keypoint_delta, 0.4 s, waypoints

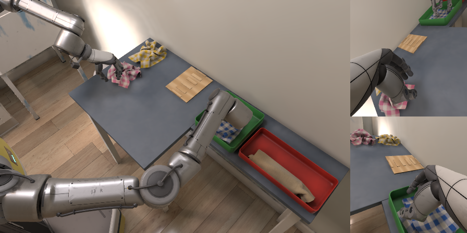R 66 906 602, -34 94 3, 2 -2 100, 24, tips 14 22 134, 16 77 135, 7 47 80, -11 43 72. L -332 846 789, 2 100 -7, -95 0 -32, 33, tips 15 -26 134, 25 -75 135, 7 -76 135, -11 -76 131. Base. Camera 968, -6 83 56, 100 7 0

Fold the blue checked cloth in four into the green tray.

R501533500499500507499500493t501506500i500495500m500500500r500500500 L500500500496500499504500501t500500500i500500500m500500500r500500500 B500500500
